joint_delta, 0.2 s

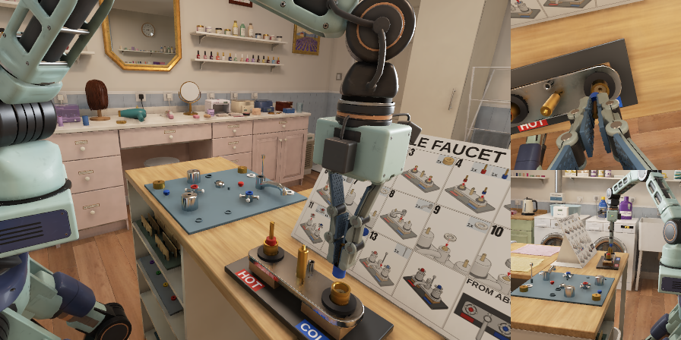R joints 54 42 3 73 -2 66 -56, 397 -470 131, 0 1 -100, 9 -100 -1, 6. Torso joints 324. Base. Camera 90 -685 362, 55 77 -31, 82 -57 3

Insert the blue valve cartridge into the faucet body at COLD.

R502509499498499487498494 B500500500
